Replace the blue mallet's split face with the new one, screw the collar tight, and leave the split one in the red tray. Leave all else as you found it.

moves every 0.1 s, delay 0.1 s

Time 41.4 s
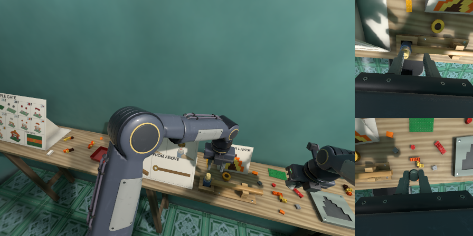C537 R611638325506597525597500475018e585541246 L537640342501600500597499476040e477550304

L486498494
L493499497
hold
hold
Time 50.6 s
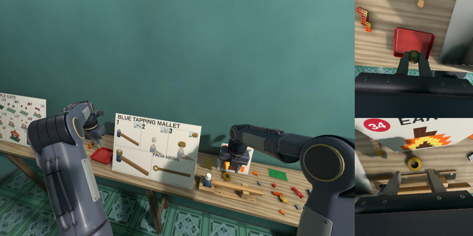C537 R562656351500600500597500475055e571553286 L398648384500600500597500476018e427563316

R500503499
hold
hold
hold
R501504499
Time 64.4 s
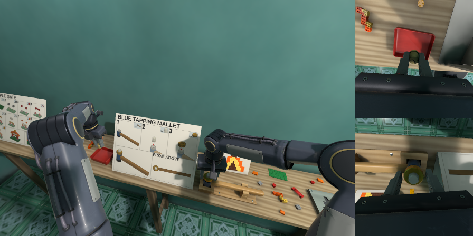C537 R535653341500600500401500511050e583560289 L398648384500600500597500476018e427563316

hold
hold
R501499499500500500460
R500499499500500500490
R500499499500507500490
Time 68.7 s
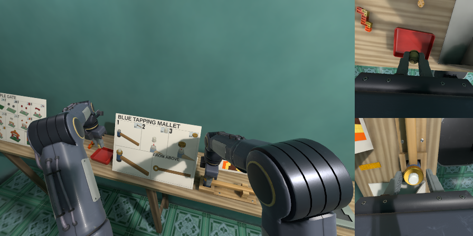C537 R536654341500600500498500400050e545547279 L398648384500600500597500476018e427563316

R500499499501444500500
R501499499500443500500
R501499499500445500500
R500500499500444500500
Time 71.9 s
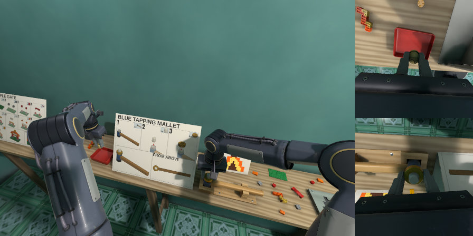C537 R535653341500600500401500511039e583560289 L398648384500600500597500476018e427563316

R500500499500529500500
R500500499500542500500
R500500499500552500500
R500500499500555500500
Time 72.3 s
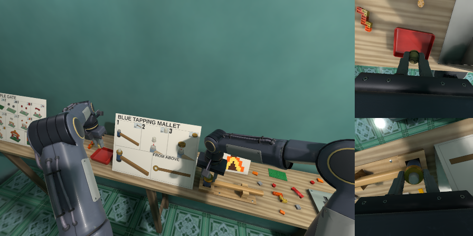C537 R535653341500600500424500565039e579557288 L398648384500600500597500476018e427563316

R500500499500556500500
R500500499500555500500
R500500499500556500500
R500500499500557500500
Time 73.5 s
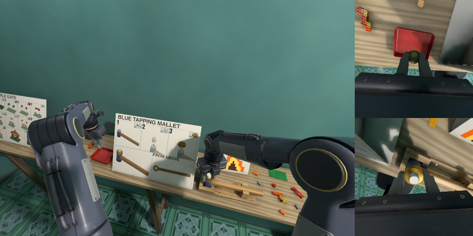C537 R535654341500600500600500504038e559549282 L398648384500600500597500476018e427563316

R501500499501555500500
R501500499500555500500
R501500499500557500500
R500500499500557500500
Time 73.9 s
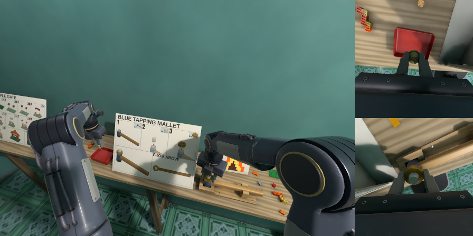C537 R536654341500600500562500421038e551548280 L398648384500600500597500476018e427563316

R500500499500555500500
R501500499500556500500
R501500499500555500500
R501500499500547500500
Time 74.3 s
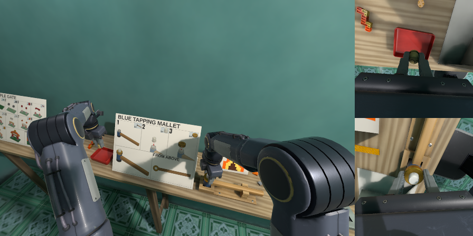C537 R536654341500600500494500400038e543548279 L398648384500600500597500476018e427563316

R501500499500537500512
R501500499501520500500
R501500499501507500500
R500499499500501500500
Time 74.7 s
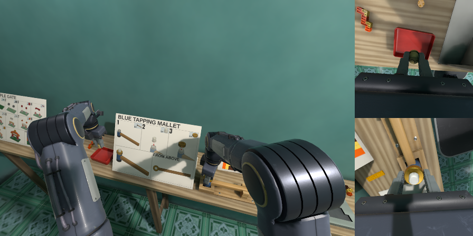C537 R536654341500600500451500413050e539548278 L398648384500600500597500476018e427563316

R500499499
hold
hold
R501499499500486500500
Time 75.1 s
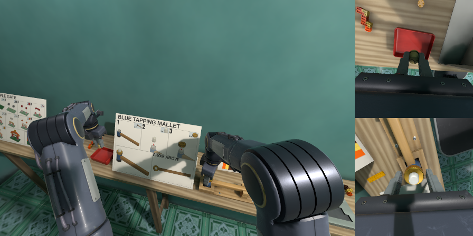C537 R535654341500600500451500413050e539548278 L398648384500600500597500476018e427563316

R501499499500470500500
R501499499500457500500
R501500499501448500500
R501500499501445500500
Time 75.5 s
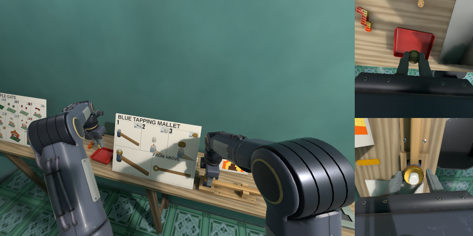C537 R536654341500600500518500402050e545548279 L398648384500600500597500476018e427563316

R501499498500444500500
R500499499500444500500
R500499499500444500500
R500499499500444500500
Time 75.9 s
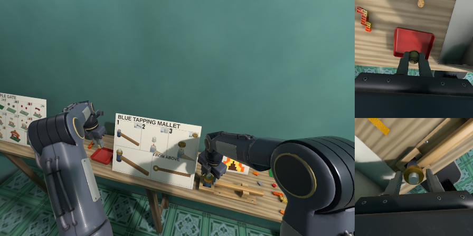C537 R535654341500600500586500449050e554548281 L398648384500600500597500476018e427563316

R501499499500444500500
R501500499500445500500
R501500499500446500500
R501499499500444500500
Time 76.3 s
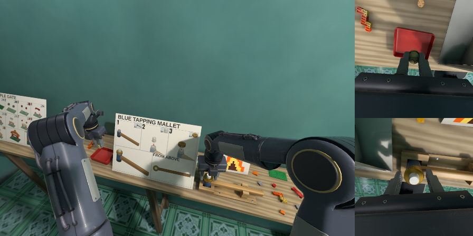C537 R536654341500600500598500518050e562549283 L398648384500600500597500476018e427563316

R500499499500444500500
R500500499500443500500
R501500498500445500500
R501499498500444500500
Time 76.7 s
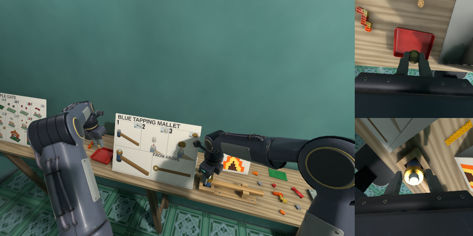C537 R536654341500600500543500590050e569552285 L398648384500600500597500476018e427563316

R500499499500444500500
R500500499500445500500
R501500499501444500500
R501499499501444500500
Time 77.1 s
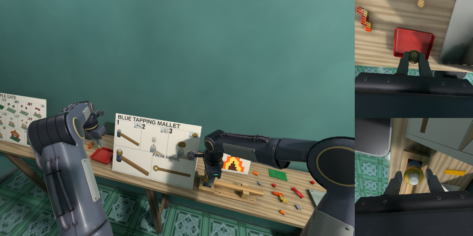C537 R535654341500600500463500593050e576555287 L398648384500600500597500476018e427563316

R501499499500444500500
R501500499500444500500
R501500499500446500500
R501499499500452500500
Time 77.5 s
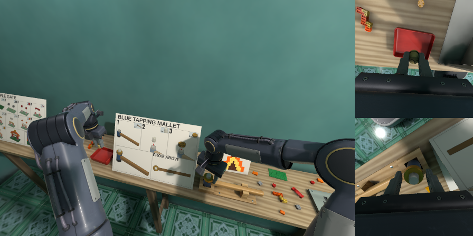C537 R535654341500600500407500537050e582559289 L398648384500600500597500476018e427563316

R500499499500463500500
R500500499500479500500
hold
hold
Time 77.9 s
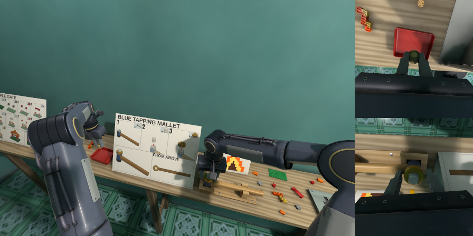C537 R535654341500600500401500511050e584561290 L398648384500600500597500476018e427563316

R501499498500500501460
R501499498500500501460
R501499499500500500460
hold
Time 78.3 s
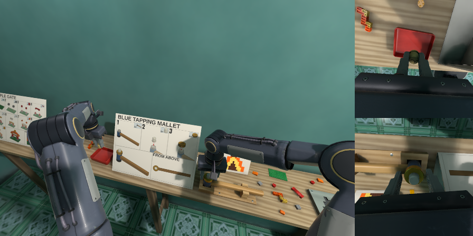C537 R535654341500600500401500511039e584561290 L398648384500600500597500476018e427563316

R500500499501500500460
hold
R500500499500503500500
R500500499500515500500
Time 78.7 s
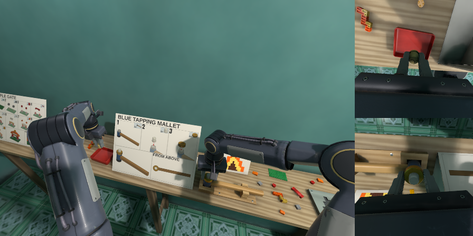C537 R535654341500600500401500512039e584561290 L398648384500600500597500476018e427563316

R500500499500529500500
R500500499500542500500
R500500499500551500500
R500500499500554500500
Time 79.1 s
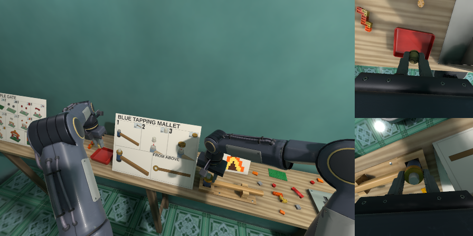C537 R535654341500600500424500565039e580557288 L398648384500600500597500476018e427563316

R501500499500555500500
R501500499500556500500
R501500499500556500500
R501500499500556500500
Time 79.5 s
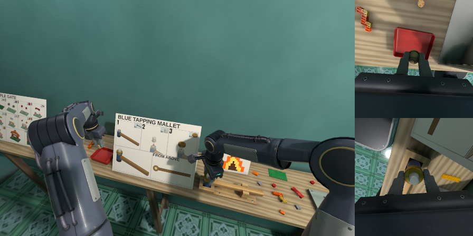C537 R535654341500600500497500600039e574554286 L398648384500600500597500476018e427563316

R501500499500556500500
R501500499500556500500
R500500499500557500500
R500500499500556500500
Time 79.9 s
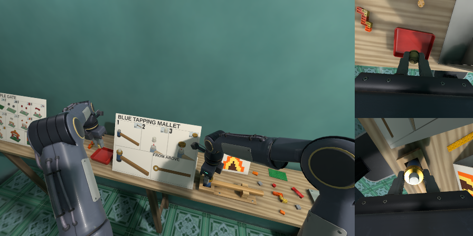C537 R536654341500600500572500569039e567551284 L398648384500600500597500476018e427563316

R500500499500555500500
R500500499500556500500
R501500499500556500500e479496496
R500500499500556500500
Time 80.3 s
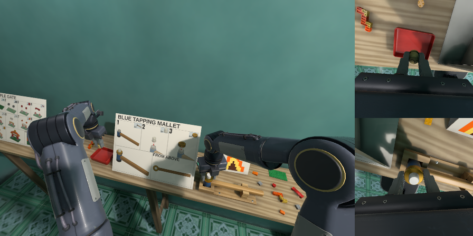C537 R535654341500600500600500493039e559549282 L398648384500600500597500476018e427563316

R500500499500555500500
R500500499500555500500
R500500499500555500500
R500500499500557500500
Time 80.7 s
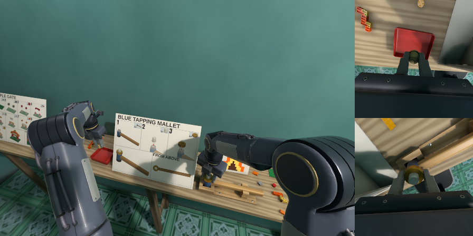C537 R535654341500600500562500421039e551548280 L398648384500600500597500476018e427563316

R500500499500556500500
R501500499501556500500
R502500499501555500500
R502500498500549500500
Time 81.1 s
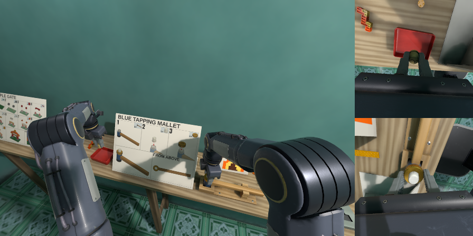C537 R536654341500600500477500403039e542548279 L398648384500600500597500476018e427563316

R501499498500538500500
R500500498500522500500
R501500498500509500500
hold
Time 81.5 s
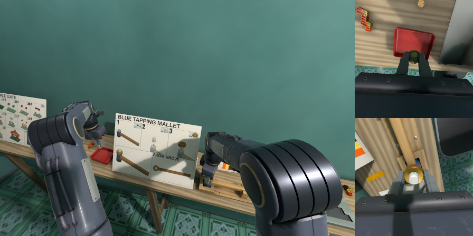C537 R536654341500600500452500412039e538548278 L398648384500600500597500476018e427563316

hold
R501500498500501500517 L500503498
R501499498 L500509497
R501495498 L499518497
R500490499 L499526497
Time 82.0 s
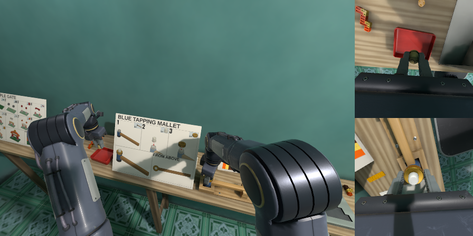C537 R536654341500600500451500413055e538548278 L397651383500600499597500476018e427564317

R500481499 L499529497501501500500
R502474497500499500500 L500527498
R507469491500496500500 L501521498
R514469483500493500500 L501514499
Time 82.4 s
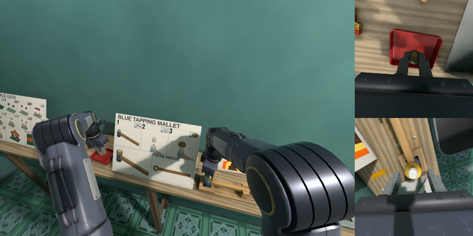C537 R537643339500600500453500412056e541544272 L397665382500600500597500475018e425568319

R523477471500487500500 L501509499
R530485461500482500500 L501507499500500500521
R534490457500480500500
R534491456500480500500
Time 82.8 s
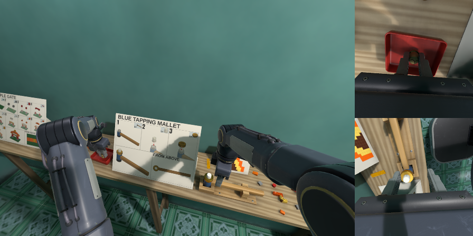C537 R548636325500600501475500403056e555538257 L397668383500600500597500475025e425570321

R533492457500481500500 L500494499
R531493460499482499500 L500487499
R526494466499485499500 L500476499
R520495474500488500500 L500467498
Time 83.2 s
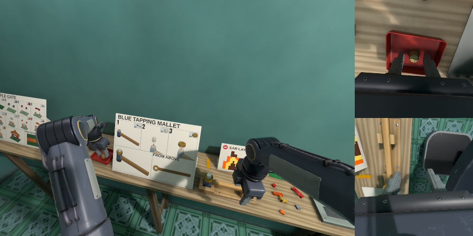C537 R561633309500600500501500400056e572537240 L397663383500600500597500475039e425568319

R514496482500492500500 L499459491
R509498489499495499500 L496455483
R504499494 L494461476
R501499497 L494472475
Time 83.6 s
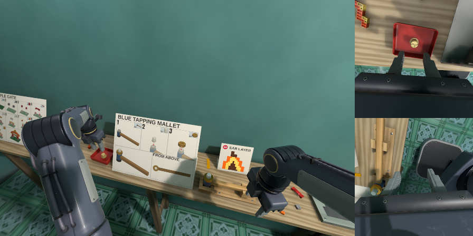C537 R565632304500600500510500400056e577538235 L395647378500600500597500475039e426559310

L496482479
L497489486
hold
hold
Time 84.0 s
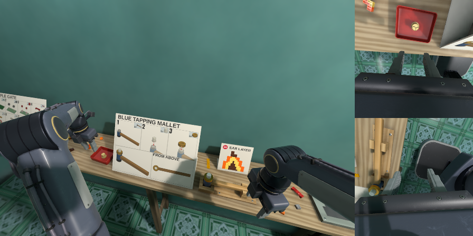C537 R565632304500600500510500400056e578538235 L394641371500600500597500475039e426555305

L501499499
hold
hold
hold
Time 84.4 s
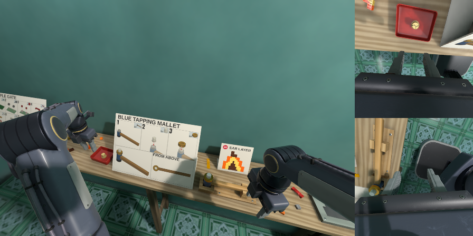C537 R565632304500600500509500400056e578538235 L394641371500600500597500475039e426555305

hold
hold
hold
hold
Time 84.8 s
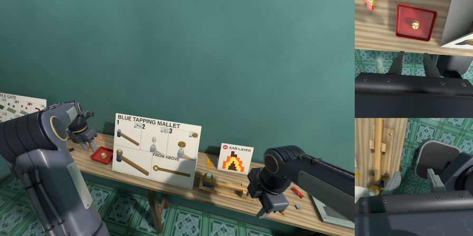C537 R565632304500600500509500400056e578538235 L394641371500600500597500475039e426555305

done
